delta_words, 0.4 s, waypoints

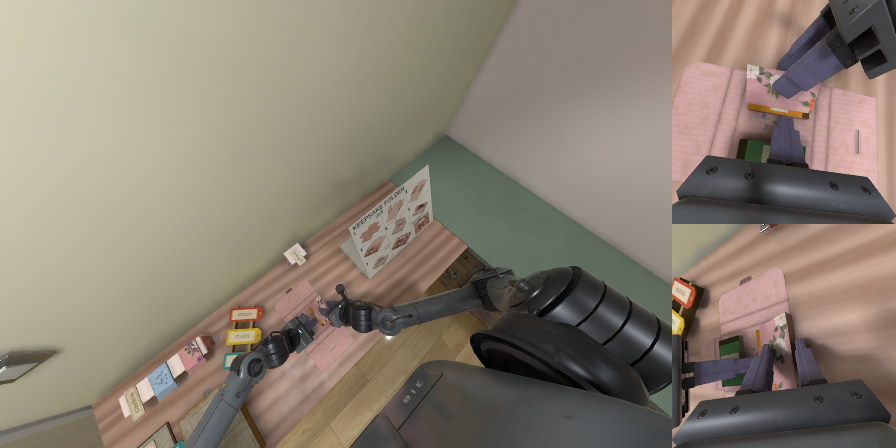R -36 896 87, -57 80 21, 70 34 62, 33. L -86 904 35, 43 82 38, 66 0 -75, 0. Base. Camera 923, 0 90 44, 100 0 0

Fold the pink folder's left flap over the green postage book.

R right 1 down 8 away 1 tipaway 1 tipright 1 close 4 L left 5 up 29 near 4 ccw 10 tipleft 1 open 1 B500500500
